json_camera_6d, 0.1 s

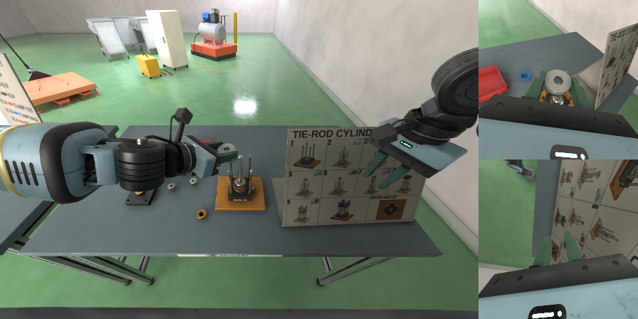R 311 41 360, -1 70 71, -43 -65 63, 26. L -36 -26 431, 61 -16 78, 74 48 -47, 47. Base. Head 0 45. Camera 504, 0 -71 -71
{"right": {"position": [0.311, 0.041, 0.360], "rotation": [-0.905, 0.298, -0.303, -0.426, -0.646, 0.634], "gripper": 0.026}, "left": {"position": [-0.036, -0.026, 0.431], "rotation": [0.295, -0.862, -0.412, 0.738, 0.480, -0.475], "gripper": 0.047}, "base": [0.000, 0.000, 0.000], "head": [0.004, 0.786]}

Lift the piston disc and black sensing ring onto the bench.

{"right": {"position": [0.311, 0.041, 0.360], "rotation": [-0.905, 0.299, -0.303, -0.426, -0.645, 0.634], "gripper": 0.026}, "left": {"position": [-0.080, 0.001, 0.447], "rotation": [0.269, -0.868, -0.418, 0.767, 0.455, -0.452], "gripper": 0.041}, "base": [0.000, 0.000, 0.000], "head": [0.005, 0.786]}
